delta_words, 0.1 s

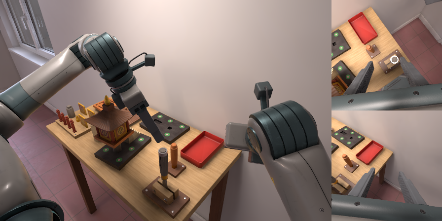R 195 373 411, 16 72 68, 97 2 -25, 64. L -48 375 495, 37 92 11, 37 -4 -93, 73. Camera 660, -2 53 85, 100 4 0

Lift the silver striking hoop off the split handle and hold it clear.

R right 0 tipaway 0 L right 17 down 15 near 22 tipaway 1 ccw 1 tipleft 4
